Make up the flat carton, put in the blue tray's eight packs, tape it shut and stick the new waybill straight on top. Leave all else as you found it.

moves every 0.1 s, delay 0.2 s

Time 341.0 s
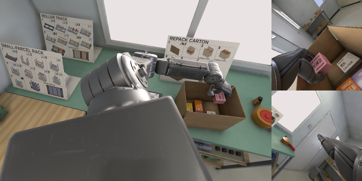C557 R625618179547577544556436552025t547587563i522621582m504629585r485622582l466604571e534569113 L604651339509599507402507519039t513486604i517434605m503435605r490435602l477436592e505595344 E575557

L500557501
L499549500
L498538500t501477495m500506499r500504499l499501500
L498529500
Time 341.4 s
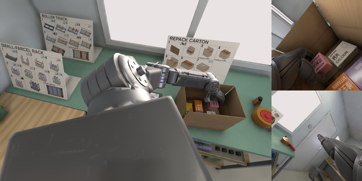C557 R625618180547577544556436552025t547587563i522621582m504629585r485622582l466604571e534569113 L607673340501600506402500520039t513486604i517434605m503435605r490435602l477436592e517601332 E575557

L498517500
hold
hold
hold
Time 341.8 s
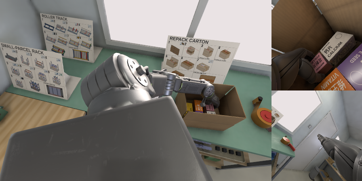C557 R625618180546577544556436552025t547587563i522621582m504629585r485622582l466604571e534569113 L606682340501600506402500520039t513486605i517434605m503434605r489435602l476436592e521602327 E575557

hold
Lt500476494m500507499l500502500
L499501500t500487498i500506499m500503499r500502500l500501500
L499501500500500500500t500500501i500501500m501500500r500501500l500499500
Lt500501500i500499500m500499500r500499500
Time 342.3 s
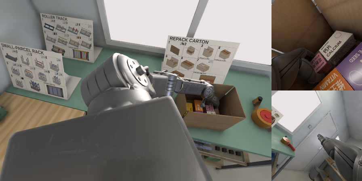C557 R625618180547577544556436552025t547587563i522621582m504629585r485622582l466604571e534569113 L606682340501600507402500520039t513486605i517434605m503435605r489435602l476436592e521602327 E575557

Lt500501500i500498500m500498500r500498500l500498500
Lt500501499i500498500m500497500r500497500l500497500
Lt500502500i500497500m500497500r500497500l500496500
Lt500506500i500495500m500496500r500495500l500492500
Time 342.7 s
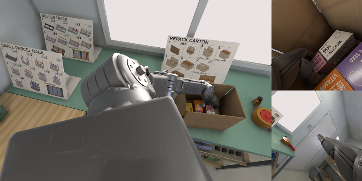C557 R625618180546577544556436552025t547587563i522621582m504629585r485622582l466604571e534569113 L606683340501600507402500520044t513489605i517432605m503433605r489434602l476434592e521602327 E575557

Lt499506500i500497500m500498500l500494500
Lt499503500i500499500
hold
Lt500499500
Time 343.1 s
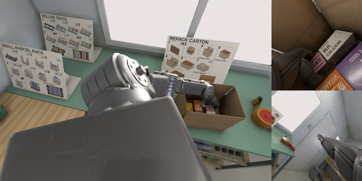C557 R625618180547577544556436552025t547587563i522621582m504629585r485622582l466604571e534569113 L606683340501600507402500520052t513494605i517428605m503429605r489429602l476427592e521602327 E575557

hold
L499497500t500499500
L499494500
L499488500
L498480501
L498466500
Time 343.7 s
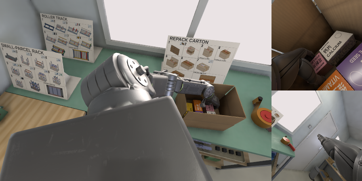C557 R625618180546577544556436552025t547587563i522621582m504629585r485622582l466604571e534569113 L607682340501600507402500520052t513493605i517429605m503429605r489428602l476427592e521602327 E575557

L496452499500500499500
L494436498500500496500
L490424496500499493500
L484416494500498489500
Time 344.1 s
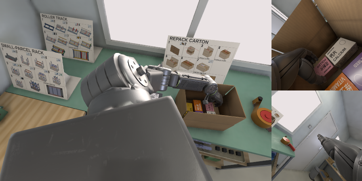C557 R625618180546577545556436552025t547587563i522621582m504629585r485622582l466604571e534569113 L606671340502600507402500520051t513493605i517429605m503429605r489428602l476427592e516601333 E575557

L476413492500496486500
L466420495498493485500
L455432502496488485500
L443450512491481487500
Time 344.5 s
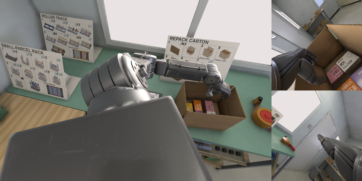C557 R625618180546577545556436552025t547587563i522621582m504629585r485622582l466604571e534569113 L601643338515598508402514516051t513493605i517429605m503429605r489428602l476427592e498593347 E575557

L431468522486473490500
L423484531481467494500e421465509
L418496537477463498500e422471498
L418504541475459502500
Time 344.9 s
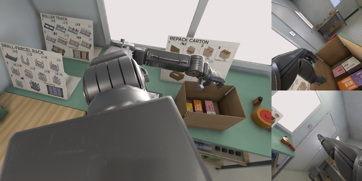C557 R625618180546577545556436552025t547587563i522621582m504629585r485622582l466604571e534569113 L585630343526597503404526494051t513493605i517429605m503429605r489428602l476427592e481587352 E575557

L419510544474456506500
L422516547473454509500
L426521547473453513500
L432525546474452516500
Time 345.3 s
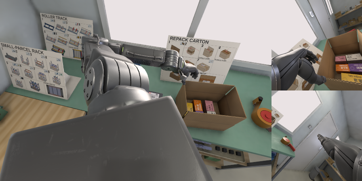C557 R625618180547577545556436552025t547587563i522621582m504629585r485622582l466604571e535569113 L560631355526596488416516448051t513493605i517429605m503429605r489428602l476427592e457580350 E575557

L436528545475452519500e488503490
L440531543477452521500e498501498
L442533541479452522500e506500504
L441534540482451524500e511497509
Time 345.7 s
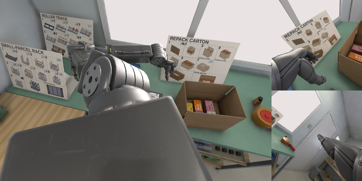C557 R625618180547577544556436552025t547587563i522621582m504629585r485622582l466604571e535569113 L540639369521594472453485413051t513493605i517429605m503429605r489428602l476427592e447582343 E575557

L439534538485451525500e515482519
L433533537489450525500e516472523
L427532536494450524500e516467524
L420529535499450522500e512470519
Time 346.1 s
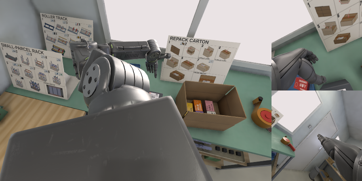C557 R625618180547577544556436552025t547587563i522621582m504629585r485622582l466604571e535569113 L522649381515591462508461408051t513493605i517429605m503429605r489428602l476427592e449581345 E575557

L415525533504451520500e505482510
L410521531508452517500e496495500
L406518528511453514500e488505491
L404515525514455511500e482509486
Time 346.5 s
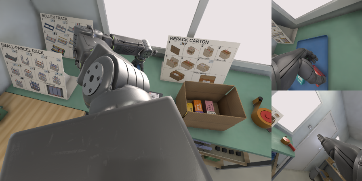C557 R625618179547577544556436552025t547587563i522621582m504629585r485622582l466604571e535569113 L498659392513594468562467429051t513493605i517429605m503429605r489428602l476427592e452572351 E575557

L403513523516456507500e479511483
L417510517515464505500e482510485
L444506510
L471503504
